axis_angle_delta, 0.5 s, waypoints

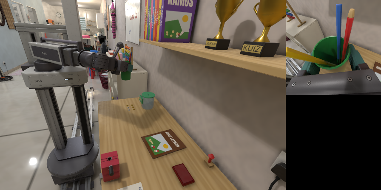R 295 444 392, -61 73 -31, 77 64 0, 66. Base. Camera 1027 298 576, -85 30 -43, 31 95 4

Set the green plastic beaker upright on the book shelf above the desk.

position: 0.0 -0.1 12.8; rotation: 0.77 0.64 -0.04 0.1; gripper: 6.0
base: 0.0 0.0 0.0
